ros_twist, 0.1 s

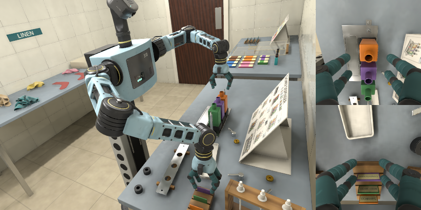R 484 -247 42, 0 -10 -99, 100 3 0, 41, tips 19 -29 131, 19 28 131, -19 32 131, -19 -32 131. L 406 322 198, 0 -1 -100, 100 -1 0, 66, tips 19 41 131, 19 -41 131, -19 -41 131, -19 41 131. Base. Camera 683 -747 686, -50 73 -46, 86 49 -17

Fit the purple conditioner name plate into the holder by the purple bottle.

right_twist: {linear: {x: -0.002, y: 0.003, z: 0.053}, angular: {x: 0.00, y: 0.00, z: 0.00}}
right_gripper: {position: 0.042}
right_thumb: {thumb_x: 0.000, thumb_y: 0.000, thumb_z: 0.000}
right_index: {index_x: 0.000, index_y: 0.000, index_z: 0.000}
right_middle: {middle_x: 0.000, middle_y: -0.010, middle_z: -0.003}
right_ring: {ring_x: 0.000, ring_y: 0.010, ring_z: -0.003}
left_twist: {linear: {x: 0.000, y: 0.000, z: 0.000}, angular: {x: 0.00, y: 0.00, z: 0.00}}
left_gripper: {position: 0.067}
left_thumb: {thumb_x: 0.000, thumb_y: 0.000, thumb_z: 0.000}
left_index: {index_x: 0.000, index_y: 0.000, index_z: 0.000}
left_middle: {middle_x: 0.000, middle_y: 0.000, middle_z: 0.000}
left_ring: {ring_x: 0.000, ring_y: 0.000, ring_z: 0.000}
cmd_vel: {linear: {x: 0.000, y: 0.000}, angular: {z: 0.00}}
